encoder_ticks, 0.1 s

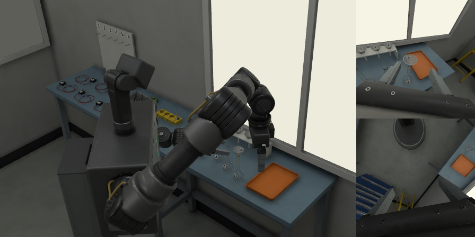R joints 137 -1 -111 95 -64 45 -173, 456 1 532, 0 0 -100, 0 100 0, 110. L joints -37 27 24 129 -12 -33 38, 390 484 213, 89 17 -42, 17 -98 -4, 70. Torso joints 889. Camera 255 -1167 1444, -3 84 -54, 100 -1 -7
3610,2037,785,3124,1324,2565,84,110,1632,2360,2321,3514,1911,1672,2486,70,889

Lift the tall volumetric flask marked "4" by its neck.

3609,2036,785,3123,1324,2565,84,110,1624,2250,2314,3428,1989,1864,2363,70,890
